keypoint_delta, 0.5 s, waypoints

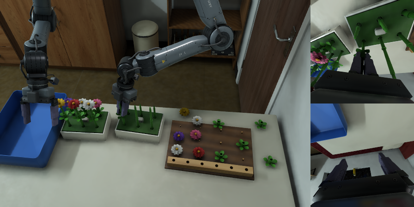R -445 746 574, -7 82 -57, 99 0 -12, 94. L -184 877 712, -21 94 -27, 80 0 -60, 14. Base. Camera 1787, -4 76 65, 100 5 0

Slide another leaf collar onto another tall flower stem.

R500500500 L501498502514500488486500509 B500500500
